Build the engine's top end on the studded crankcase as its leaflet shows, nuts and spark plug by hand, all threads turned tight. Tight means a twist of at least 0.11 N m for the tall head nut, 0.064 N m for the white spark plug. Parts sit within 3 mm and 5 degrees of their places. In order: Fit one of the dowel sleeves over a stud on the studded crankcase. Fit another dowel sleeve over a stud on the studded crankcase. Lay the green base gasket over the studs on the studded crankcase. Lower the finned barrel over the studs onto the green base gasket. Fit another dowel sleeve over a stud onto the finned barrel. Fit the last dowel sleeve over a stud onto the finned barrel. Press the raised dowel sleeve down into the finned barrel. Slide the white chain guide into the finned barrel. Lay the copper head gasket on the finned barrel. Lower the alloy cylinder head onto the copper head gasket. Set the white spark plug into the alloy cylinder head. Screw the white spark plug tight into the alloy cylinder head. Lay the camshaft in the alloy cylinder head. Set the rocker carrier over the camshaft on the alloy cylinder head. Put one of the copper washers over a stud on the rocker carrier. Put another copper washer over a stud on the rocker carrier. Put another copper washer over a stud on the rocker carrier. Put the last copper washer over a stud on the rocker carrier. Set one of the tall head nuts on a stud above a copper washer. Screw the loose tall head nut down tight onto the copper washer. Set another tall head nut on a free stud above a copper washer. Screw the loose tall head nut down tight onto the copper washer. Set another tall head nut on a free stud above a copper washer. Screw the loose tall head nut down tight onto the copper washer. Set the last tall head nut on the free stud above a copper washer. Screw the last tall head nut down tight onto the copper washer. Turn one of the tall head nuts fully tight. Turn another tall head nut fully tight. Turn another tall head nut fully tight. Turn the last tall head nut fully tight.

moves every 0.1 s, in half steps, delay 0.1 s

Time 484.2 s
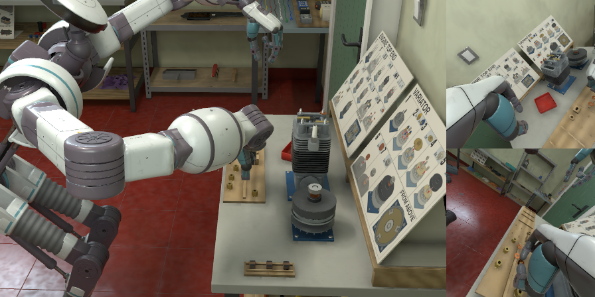C529 R516707589500600503511497599003t524540633i527573635m509555583e437635485 L533649669500600499408500539011t521464653i523420655m509446593e456623778

R502442500500516500500
R506442499500516500500
R506442499500518500500m500500501e487476498
R506442501500518500500e487476498
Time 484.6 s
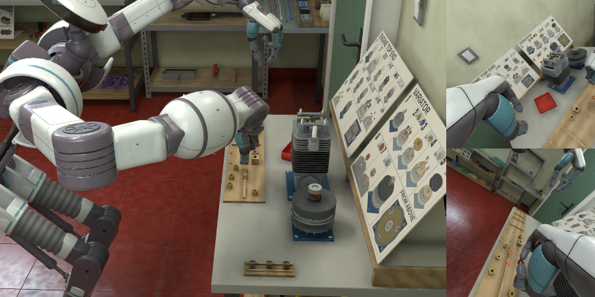C529 R517694589501600503523497597003t524540633i527573636m509555583e434629484 L533649669500600499408500539011t521464653i523420655m509446593e456623778

R508440500500518500500e490476500
R510442498500518500500e490478500
R510442498500518500500
R512442500500518500500
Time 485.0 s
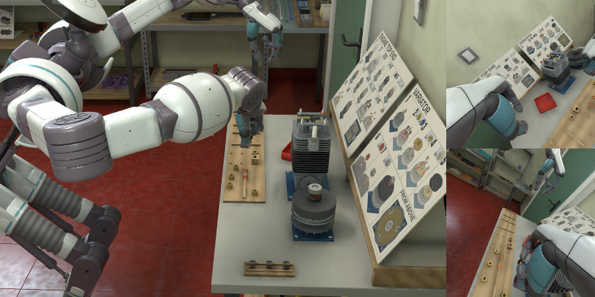C529 R519681589501600503536497593003t524540633i527573636m509555584e431624484 L533649669500600499408500539011t521464653i523420655m509446593e456623778

R514442499500518500500
R516444499500518500500
R518444498500518500500
R520444498500518500500
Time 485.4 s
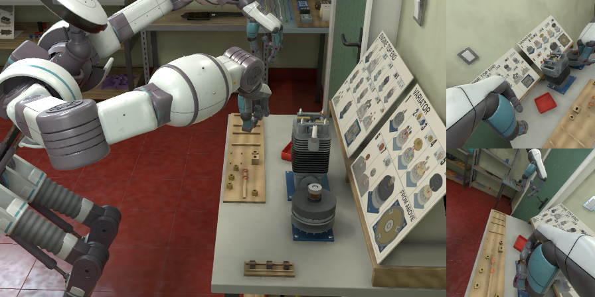C529 R522669589501600503548497587003t524540633i527573636m509555584e430617485 L533649669500600499408500539011t521464653i523420655m509446593e456623778

R522446498500518498500
R524448497500518498500
R526448497500518500500
R530450496500518500500e510472518
